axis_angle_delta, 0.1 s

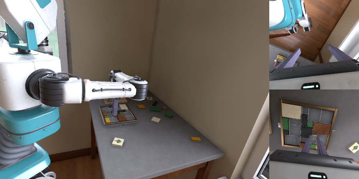R 477 -152 51, 0 0 -100, -59 -81 0, 23. L 260 240 272, 0 0 -100, 0 100 0, 128. Base. Camera -201 -698 548, 80 48 -35, 54 -84 9

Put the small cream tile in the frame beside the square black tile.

right position: -0.1 -0.1 -0.6; gripper: 1.4
base: 0.0 0.0 0.0
